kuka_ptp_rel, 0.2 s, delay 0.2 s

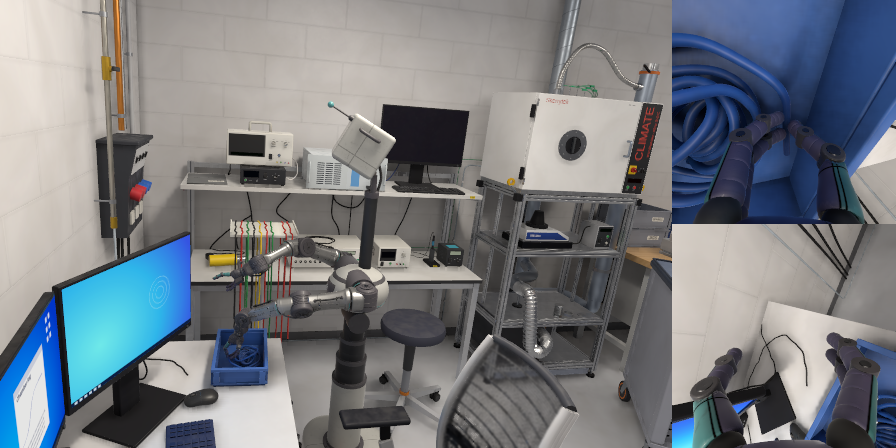R joints 122 -16 30 47 104 51 46, 547 -31 1030, 79 -25 -56, -61 -40 -69, 70, tips 0 -41 96, 8 40 97, -8 40 97. L joints 87 -2 37 29 -45 -47 -155, 510 94 784, 30 -6 -95, 95 4 30, 2, tips 0 9 97, 8 -5 98, -8 -3 97. Torso joints 275. Camera 500 1701 1756, -21 -94 -26, -98 20 8

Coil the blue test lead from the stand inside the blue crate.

R: GRIP(70.2)
L: GRIP(0.0)
L: SET_thumb({thumb_x 0.0, thumb_y 9.0, thumb_z 3.0})
L: SET_index({index_x 0.0, index_y -9.0, index_z 2.4})
L: SET_middle({middle_x 0.0, middle_y -8.7, middle_z 1.9})
